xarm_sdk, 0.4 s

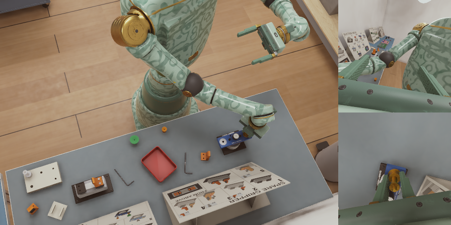R 525 -29 969, 0 0 -100, 100 5 0, 23. L 327 65 1299, -37 -93 -7, -93 36 9, 110. Base. Camera 585 -659 2288, -25 31 -92, 69 72 5
right.set_servo_cartesian([525.5, -28.7, 968.6, -179.9, 0.1, 93.1])
right.set_gripper_position(181)
left.set_servo_cartesian([326.6, 64.9, 1299.3, 128.0, -83.6, -59.4])
left.set_gripper_position(850)
base.move(0.0, 0.0, 0.0)

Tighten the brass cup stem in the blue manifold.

right.set_servo_cartesian([525.6, -27.8, 968.8, -179.9, 0.1, 92.8])
right.set_gripper_position(267)
left.set_servo_cartesian([326.4, 65.1, 1299.4, 128.3, -83.6, -59.7])
base.move(-0.1, 0.0, 0.0)
